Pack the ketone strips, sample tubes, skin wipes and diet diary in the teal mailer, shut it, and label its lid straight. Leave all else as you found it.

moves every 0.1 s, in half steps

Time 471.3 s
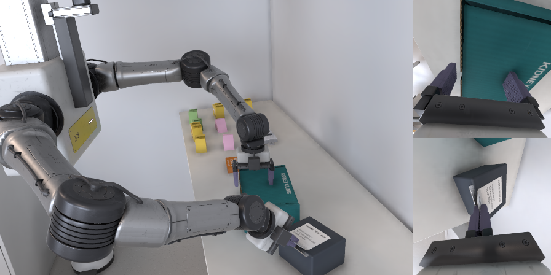C522 R534645424561571535561429535000e445579364 L520646496496600500600504496094e483567560

R502464502 L504464510496500502478
R504450506e498468494 L520454535486500501500
R502446508 L535460562474500499460
R499432518e500484498 L546468582466500498460e481502601
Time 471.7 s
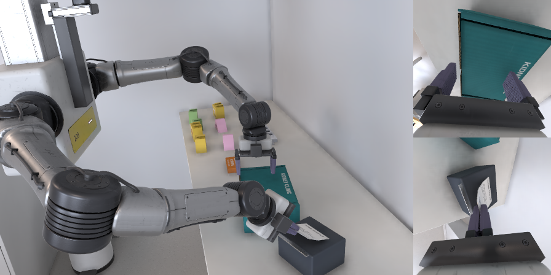C522 R534636425562571535561429535000e444574364 L524639502496599490600504496092e482565570

R493424528e498470496 L548478590464498498460
R490424547500504500500e510466506 L546482588466498498460
R489432565500510500500e523470517 L544484580468500498460
R486460585500518502500 L535486564474500497460
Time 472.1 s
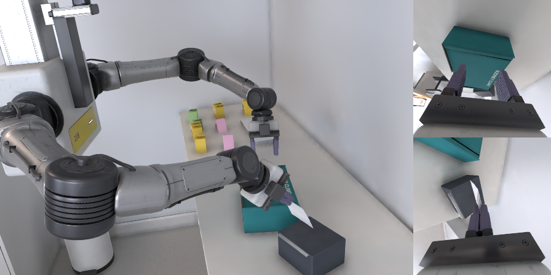C522 R533621434563571533562429533000e446569364 L534634520497594466600501496056e476569589

R487482597500524500500 L526488547480498497460
R487502601500526500500 L513496523490500498468
R487502601502526500500
R487502601502526500500e564512579 L500500498500500500500
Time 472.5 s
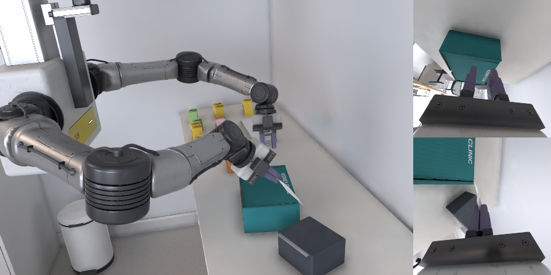C522 R530619455567571522568429522000e458572376 L537633526498591458600500496020e474572593

R487502601500528500500e564514591
R487502603500528500500e561514597
R487504601500526500500e555514602
R486504595500524500500e547514602
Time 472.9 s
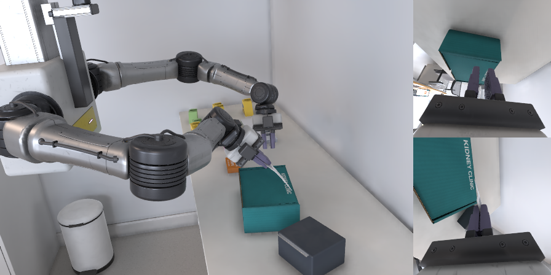C522 R528619476570571508570429508000e471575395 L537633526498591458600500496015e474572593

R486502587500524500500e539508598
R489502569500518500500e528506583
R494500548500512500500e517506559
R497500522500506500500
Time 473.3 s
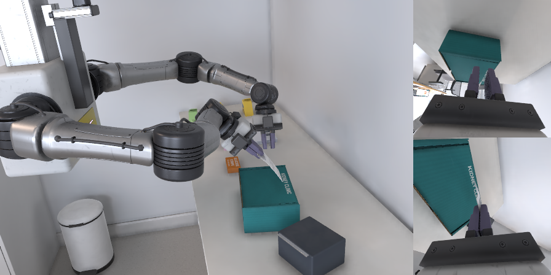C522 R526619491571571498571429498000e477576412 L537633526498591458600500496015e474572593

R498500506
hold
L500500500
hold
hold
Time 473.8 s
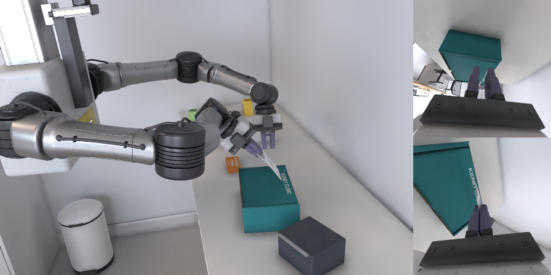C522 R526619492571571498571429497000e477577413 L537633526498591458600500496015e474572593

hold
R500508500
R500518500
R500522502
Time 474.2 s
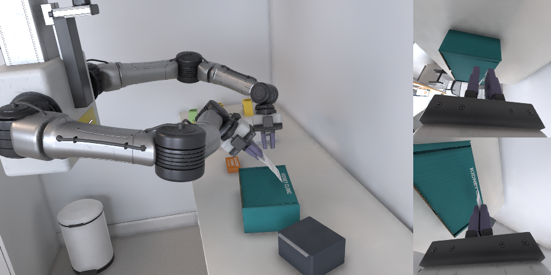C522 R526622492571571498571429497000e477577413 L537633526498591458600500496015e474572593

R500522502
R494524500
R486528501
R480528501
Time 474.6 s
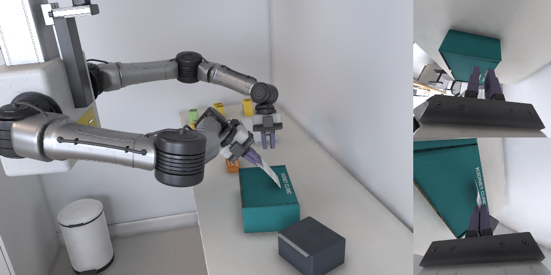C522 R524627492571571498571429497000e477581414 L537633526498591458600500496015e474572593

R476530501 L500500498
R476532499 L501504484
R478532499 L500508464
R482532499 L499514440
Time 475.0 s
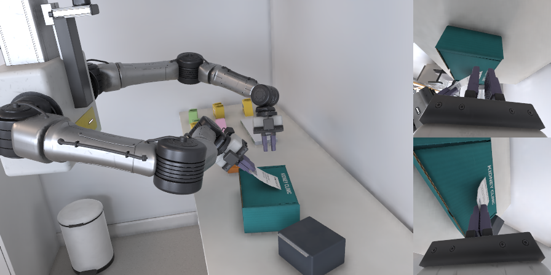C522 R519633492571571498571429497000e476585414 L537634521498591458600500496015e475572591

R488532501 L500516424e520502447
R492530500 L500520412
R496526500 L502518408
R496524500 L500520410
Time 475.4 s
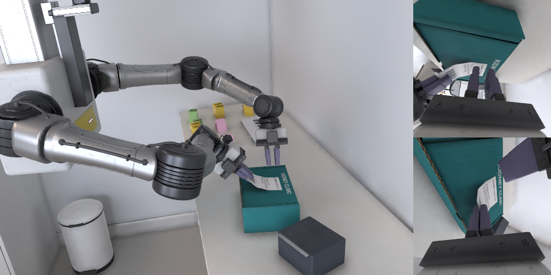C522 R518640492571571498571429497000e475588414 L537638503498591458600500496015e479574578

R498518500 L500518418
L501524440
R500502500 L500526462e506510462
L501524482e503508478
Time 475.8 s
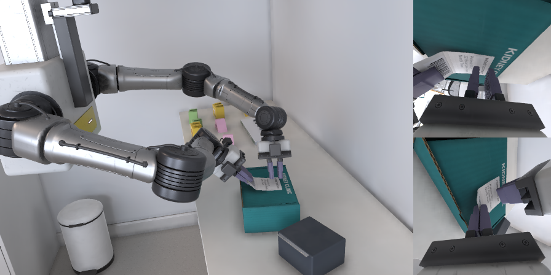C522 R517641492571571498571429497000e475590415 L537643492498591458600500496015e481578567

R500500500500500500512 L500518492
L500510498
L500504500
hold
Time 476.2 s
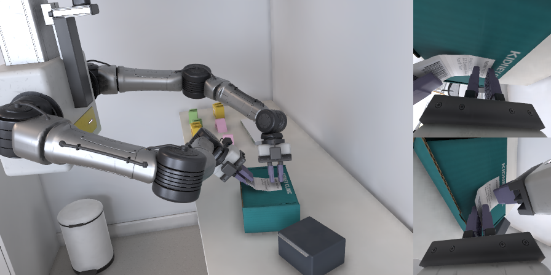C522 R517641492571571498571429497011e475590414 L537645491498591458600500496015e481579565

hold
hold
hold
hold
R486498501
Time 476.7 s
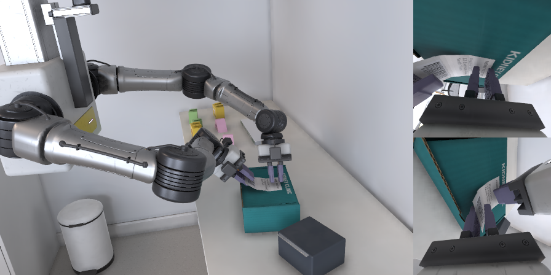C522 R517641492571571498571429497012e475590414 L537645491499591458600500496015e481579565

R474496501
R466496500
R466496496500502500505
R469492483502504502500
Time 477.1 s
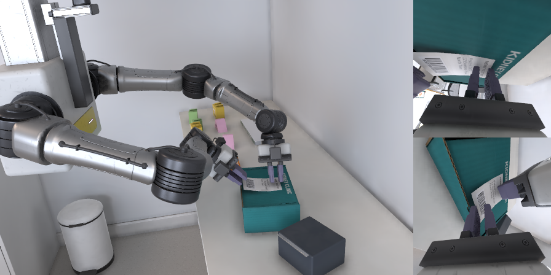C522 R511640492571571498571429497012e475590414 L537645491499591458600500496015e481579565

R472486465506506506514
R479480439512508507500
R482474419516512509514
R486470407517514511500e463476400
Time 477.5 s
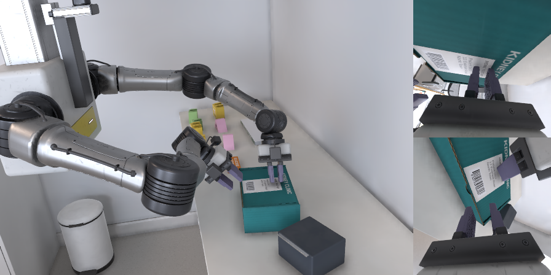C522 R507637484568573499573432489030e470589401 L537645491499591458600500496015e481579565

R485468405519514511512e455472398 L498500500500500500507
R485468405519514511500 L488490499
R483468405519514511510 L474482497500500500511
R484470411517514511500 L454484494
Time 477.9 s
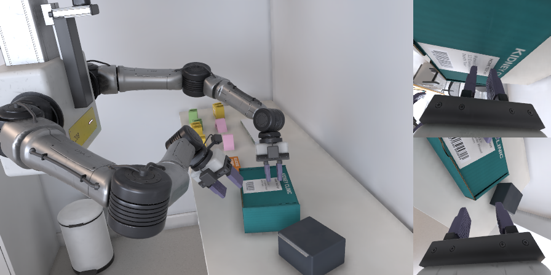C522 R503630461561579503576442471055e459584380 L534643491499591458600500496026e481577568

R486472417517512511505 L440494493
R489480436512510507500 L442504493e495484528
R492486456508506506500 L458508494e499490514
R499492478504504502500 L480512495e498500504
